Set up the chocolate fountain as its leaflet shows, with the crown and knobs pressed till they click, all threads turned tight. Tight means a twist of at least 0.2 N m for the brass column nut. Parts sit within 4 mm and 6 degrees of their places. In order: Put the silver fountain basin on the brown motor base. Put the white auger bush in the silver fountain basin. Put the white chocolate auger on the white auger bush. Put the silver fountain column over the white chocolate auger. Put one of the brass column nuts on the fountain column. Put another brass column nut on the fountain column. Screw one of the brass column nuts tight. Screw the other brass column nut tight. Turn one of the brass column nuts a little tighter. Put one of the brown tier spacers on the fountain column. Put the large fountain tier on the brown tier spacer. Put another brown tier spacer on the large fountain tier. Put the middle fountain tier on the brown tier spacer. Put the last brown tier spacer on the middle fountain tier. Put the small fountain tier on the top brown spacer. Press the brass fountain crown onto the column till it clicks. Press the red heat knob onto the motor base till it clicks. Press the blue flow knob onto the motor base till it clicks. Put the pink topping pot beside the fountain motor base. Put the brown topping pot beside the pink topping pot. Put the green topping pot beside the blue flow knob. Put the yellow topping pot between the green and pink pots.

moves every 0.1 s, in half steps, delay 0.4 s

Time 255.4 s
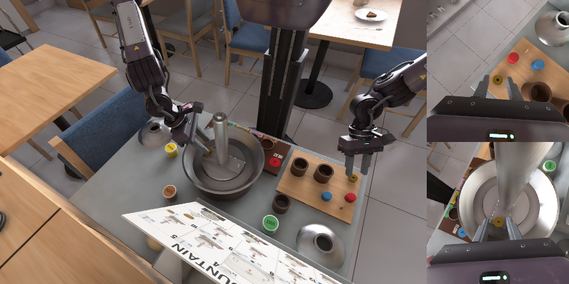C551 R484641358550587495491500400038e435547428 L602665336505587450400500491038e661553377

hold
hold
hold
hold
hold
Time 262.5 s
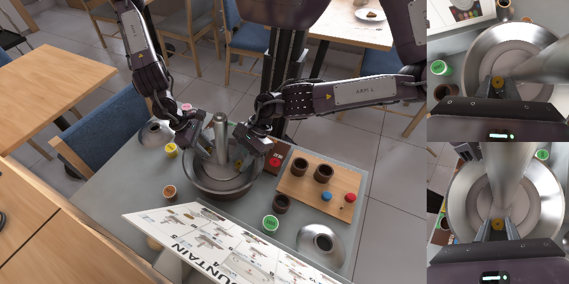C551 R485648357550586491484499401029e435552429 L507648341462587468435500576033e613586354

R499498498500616500500e485532563 L499498509500616500500
R499498498499618498500 L501498508500618500500
R497498499499618498500 L501498508500618500500
R498498501499616498510 L503498508500614500510
R499498503499594498507 L503498508500594500509e401454462
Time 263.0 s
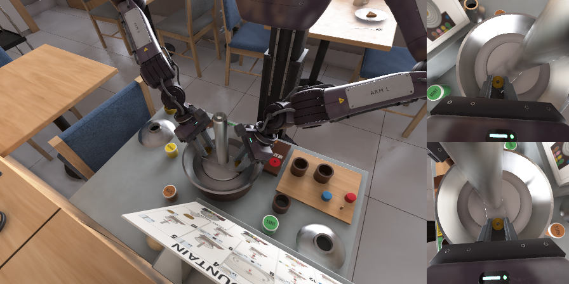C551 R484648356534587464429499429026e431557442 L507648342450586496491500600024e617579349

R501498502497564499500 L502498506500562500500e422446469
R503498501497514499500 L501498502500510500500
R505498502499462498500 L502498499499462498500
R505498502500420500500 L503500501499420498500
R507498502500396500500 L499498498498394501500
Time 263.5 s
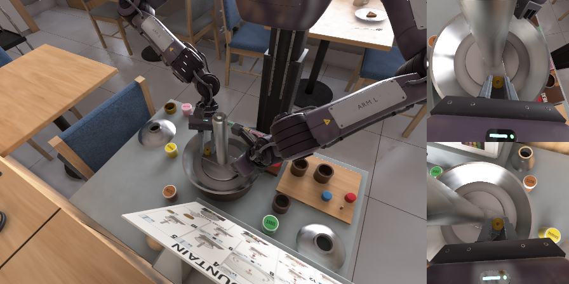C551 R483648356490587451402499519026e434568443 L507648343469586540579500562025e599569339

R505498502499384498500 L499498496498384501500
R504498505499382498500 L498498494500382500500
R502498506499382498500 L498500494501382502500e517546534
R502498506500386500481 L500500496501386502481
R504496505500406500500 L504498499500406500500
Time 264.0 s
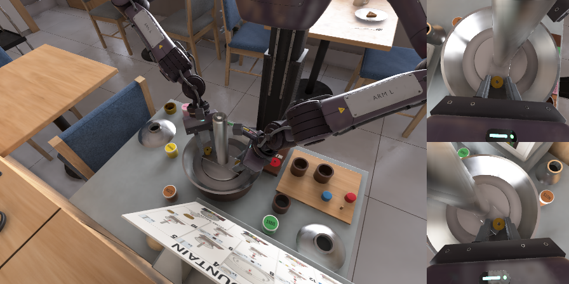C551 R485648356518587454407499463033e431562446 L507648343453587515531500595033e610570341

R504496505500436500500 L504498499497436499500
R503498503500488500500 L503498501498488501500
R500498500500538500500 L500500504500540500500
R502500499500580500500 L498500507500580500500
R499500498500606500500 L499500509500606500500
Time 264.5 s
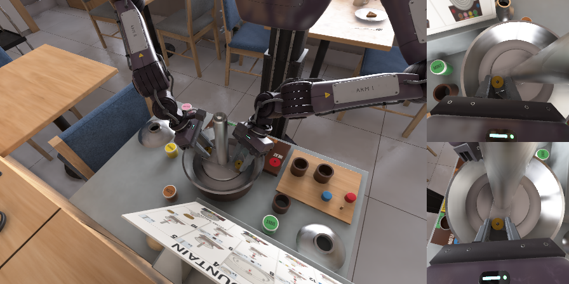C551 R485648357550587492484500401026e435551428 L507648341462587467434500575025e612583351

R499500498500616500500e486534565 L501500508499618498500
R497500499500618500500 L501502508500618500500
R498500501499618498500 L503502508500616500500
R497500503499614498510 L505502507500612500510
R499498503499594498507 L504500505500592500509
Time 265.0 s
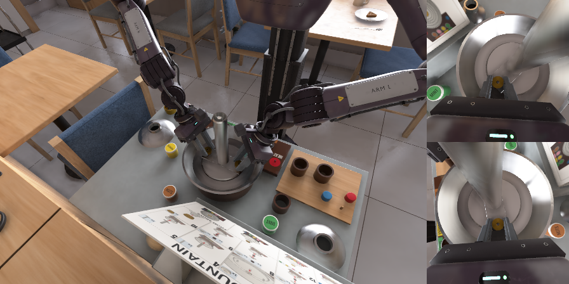C551 R485648356535587465429499429026e431557441 L507648342450586496492500600024e616575346

R500498504499564498500 L503500503498562501500e422468480
R501498504497514499500 L503500501497512499500
R505498502500464500500 L500498500497462499500
R505498502500422500500 L501500502500420500500
R508498504500394500500 L499500498500394500500
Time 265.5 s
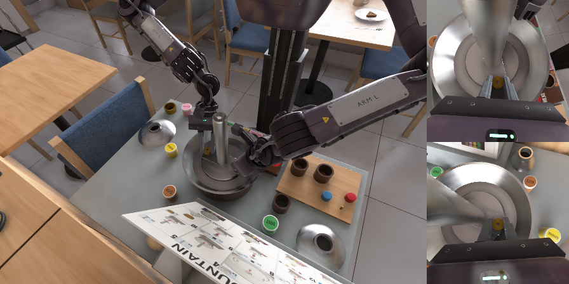C551 R483648356490587451402499519027e434568443 L507648343469586540578499562025e599566338

R506498504499384498500 L499498496500384500500
R503498503499382498500 L498498494498382501500
R503500503499382498500 L500498494498382501500
R504498505499386498481 L500498496500386500481e487552528
R505496507500406500500 L501498497501406502500
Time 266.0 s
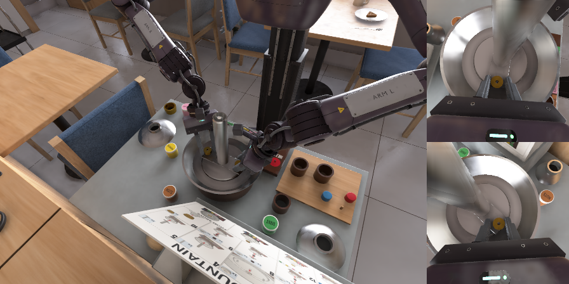C551 R485648356523587456412499452033e430560446 L507648343451587511521500598033e613570343

R502496506500432500500 L504500499498432501500
R502498506500464500500 L504498500498464501500
L501498502500488500500
hold
R501498502500500500500
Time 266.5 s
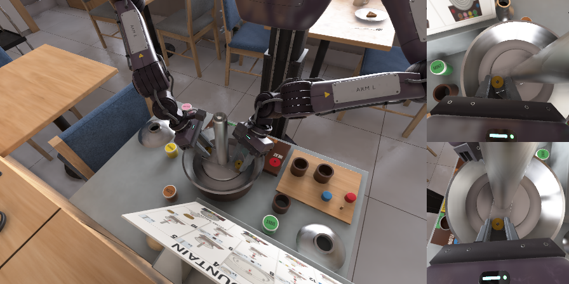C551 R485648357549587490480500402026e434553431 L507648341460587469438499578033e613580349

hold
hold
hold
hold
hold
